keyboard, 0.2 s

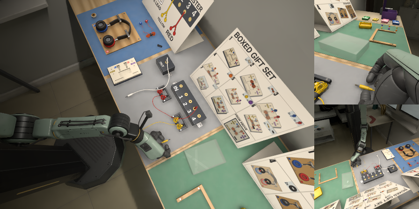R 40 751 42, 44 87 23, 45 0 -89, 9, tips 22 36 128, 23 77 131, 8 53 89, -14 48 79. Camera 1532, 0 96 29, 100 0 0

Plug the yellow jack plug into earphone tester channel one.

> f1 x1 index 0 -2 0
